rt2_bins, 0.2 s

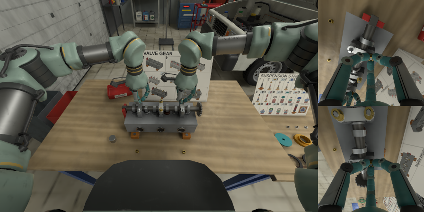R 505 -111 1016, 0 0 -100, 84 -55 0, 8, tips 0 -12 147, 11 6 147, -10 6 147. L 509 89 1015, 0 0 -100, 62 79 0, 8, tips 0 12 146, 11 -6 146, -10 -6 146. Base. Head 0 48. Camera 106 0 1417, 67 0 -75, 0 -100 0

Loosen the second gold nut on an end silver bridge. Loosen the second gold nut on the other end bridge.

0 128 128 128 128 128 209 255 128 128 128 128 128 128 128 128 128 128 128 128 128 128 210 255 128 128 128 128 128 128 128 128 128 128 128 128 128 128
